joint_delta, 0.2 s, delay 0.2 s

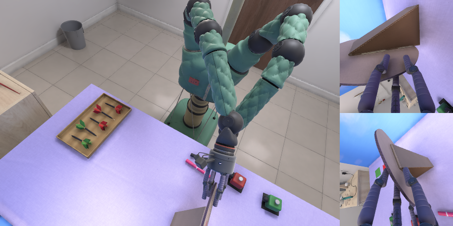R joints -34 65 24 34 111 -26 81, 781 268 266, 78 25 -57, 12 -96 -26, 37. L joints 11 18 69 55 19 -35 71, 728 286 149, 88 22 -43, -35 -33 -88, 37. Torso joints 224. Camera 981 153 886, -54 -21 -82, -49 86 10

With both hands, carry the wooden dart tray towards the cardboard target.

R499480516508491501511500 L499497501503501499500500
